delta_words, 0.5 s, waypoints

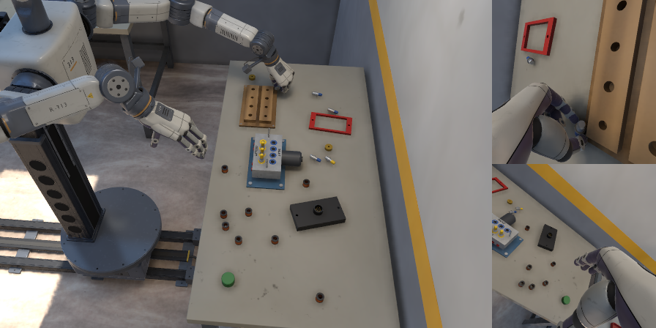R -160 772 692, 0 100 0, 100 0 -8, 96, tips 15 -12 123, 21 106 124, 4 106 125, -13 107 122, -28 104 102. L 133 1125 1311, 4 91 42, -73 -26 63, 9, tips 15 -30 124, 15 -63 125, 7 -43 74, -10 -40 66, -22 -39 60. Base. Camera 1144, 0 77 63, 100 0 0

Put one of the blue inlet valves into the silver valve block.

R right 0 L left 1 down 1 away 2 tipaway 0 close 8t500496500i501508501m500500500r500500499l501500499
